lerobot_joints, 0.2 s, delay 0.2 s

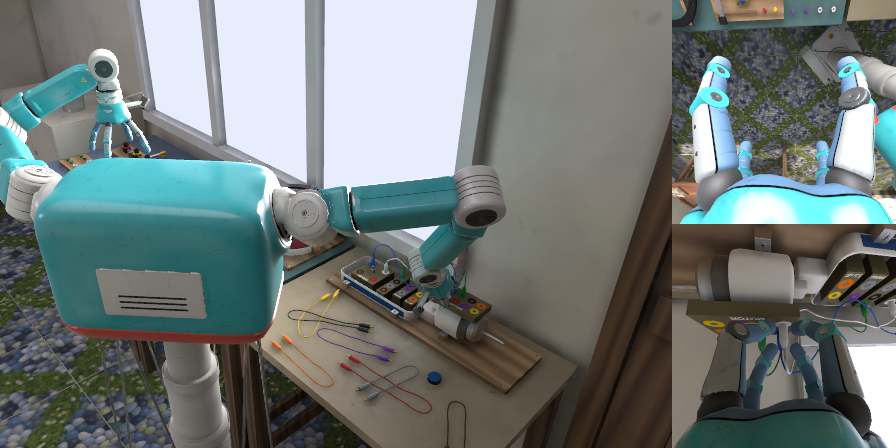R joints -42 104 -18 122 -6 -39 86, 267 -602 158, 56 -35 -76, 83 26 49, 27, tips 0 -21 124, 19 0 123, 0 19 123, -19 0 123. L joints 78 62 -41 108 -77 115 -24, 406 259 474, 1 0 -100, 0 -100 0, 126, tips 0 73 123, 73 0 123, 0 -73 123, -73 0 123. Torso joints 569. Base. Camera -930 -368 1046, 86 4 -50, 5 -100 2
{"right_j1.pos": -41.5, "right_j2.pos": 104.3, "right_j3.pos": -17.8, "right_j4.pos": 122.1, "right_j5.pos": -6.0, "right_j6.pos": -39.2, "right_j7.pos": 86.5, "right_grip.pos": 21, "right_thumb_x.pos": 0.0, "right_thumb_y.pos": -21.3, "right_thumb_z.pos": 123.9, "right_index_x.pos": 19.0, "right_index_y.pos": 0.0, "right_index_z.pos": 123.4, "right_middle_x.pos": 0.0, "right_middle_y.pos": 19.0, "right_middle_z.pos": 123.2, "right_ring_x.pos": -19.3, "right_ring_y.pos": 0.0, "right_ring_z.pos": 123.3, "left_j1.pos": 78.5, "left_j2.pos": 62.2, "left_j3.pos": -41.3, "left_j4.pos": 108.0, "left_j5.pos": -76.6, "left_j6.pos": 115.2, "left_j7.pos": -24.0, "left_grip.pos": 100, "left_thumb_x.pos": 0.0, "left_thumb_y.pos": 72.7, "left_thumb_z.pos": 123.1, "left_index_x.pos": 72.8, "left_index_y.pos": 0.0, "left_index_z.pos": 123.1, "left_middle_x.pos": 0.0, "left_middle_y.pos": -72.8, "left_middle_z.pos": 123.1, "left_ring_x.pos": -72.8, "left_ring_y.pos": 0.0, "left_ring_z.pos": 123.1, "t1.pos": 568.8, "forward.pos": 0.0, "left.pos": 0.0, "turn_left.pos": 0.0}

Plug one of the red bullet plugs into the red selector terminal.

{"right_j1.pos": -48.0, "right_j2.pos": 115.6, "right_j3.pos": -23.5, "right_j4.pos": 130.6, "right_j5.pos": -27.7, "right_j6.pos": -39.0, "right_j7.pos": 132.1, "right_grip.pos": 20, "right_thumb_x.pos": 0.0, "right_thumb_y.pos": -20.2, "right_thumb_z.pos": 123.3, "right_index_x.pos": 20.8, "right_index_y.pos": 0.0, "right_index_z.pos": 123.6, "right_middle_x.pos": 0.0, "right_middle_y.pos": 20.2, "right_middle_z.pos": 123.1, "right_ring_x.pos": -20.6, "right_ring_y.pos": 0.0, "right_ring_z.pos": 123.3, "left_j1.pos": 78.5, "left_j2.pos": 62.2, "left_j3.pos": -41.3, "left_j4.pos": 108.2, "left_j5.pos": -76.5, "left_j6.pos": 115.2, "left_j7.pos": -23.8, "left_grip.pos": 100, "left_thumb_x.pos": 0.0, "left_thumb_y.pos": 72.7, "left_thumb_z.pos": 123.1, "left_index_x.pos": 72.8, "left_index_y.pos": 0.0, "left_index_z.pos": 123.1, "left_middle_x.pos": 0.0, "left_middle_y.pos": -72.8, "left_middle_z.pos": 123.1, "left_ring_x.pos": -72.8, "left_ring_y.pos": 0.0, "left_ring_z.pos": 123.1, "t1.pos": 568.8, "forward.pos": 0.0, "left.pos": 0.0, "turn_left.pos": 0.0}
